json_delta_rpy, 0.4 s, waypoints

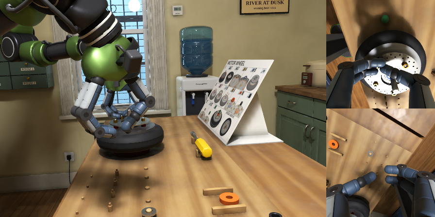R 444 -382 169, 0 0 -100, -85 -52 0, 16, tips 0 -17 130, 12 16 131, -12 16 131. L 423 26 107, 0 0 -100, 98 -22 1, 0, tips 0 7 127, 12 0 127, -12 -11 131. Base. Camera 486 -800 284, 7 98 -18, 100 -8 -4

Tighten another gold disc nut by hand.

{"right": {"position": {"x": 0.7, "y": 0.2, "z": -0.2}, "thumb": {"thumb_x": 0.0, "thumb_y": 0.5, "thumb_z": 0.3}, "index": {"index_x": 0.0, "index_y": -0.1, "index_z": 0.1}, "middle": {"middle_x": 0.0, "middle_y": 0.3, "middle_z": 0.1}}, "left": {"position": {"x": -1.0, "y": 2.7, "z": 0.2}, "rotation": {"roll": 0.3, "pitch": 0.2, "yaw": 0.0}, "grip": 0.08, "thumb": {"thumb_x": 0.0, "thumb_y": 7.7, "thumb_z": 0.9}, "index": {"index_x": 0.0, "index_y": -11.0, "index_z": 0.9}, "middle": {"middle_x": 0.0, "middle_y": -7.2, "middle_z": -0.9}}, "base": {"forward": -0.1, "left": 0.0, "turn_left": 0.0}}
